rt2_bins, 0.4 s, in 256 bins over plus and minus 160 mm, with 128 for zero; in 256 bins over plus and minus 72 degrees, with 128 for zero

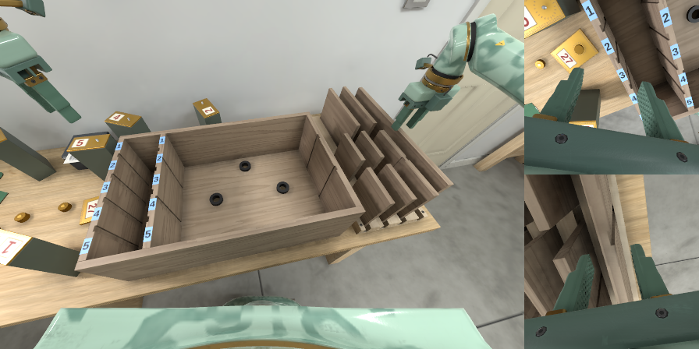R 592 -417 180, 0 2 -100, 20 -98 -1, 41. L 453 378 329, 0 -1 -100, -47 -88 1, 58. Base. Head 0 54. Camera 152 0 543, 58 0 -81, 0 -100 0

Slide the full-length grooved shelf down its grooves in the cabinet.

0 128 128 104 128 128 128 161 128 128 128 128 128 128 121 128 128 128 128 128
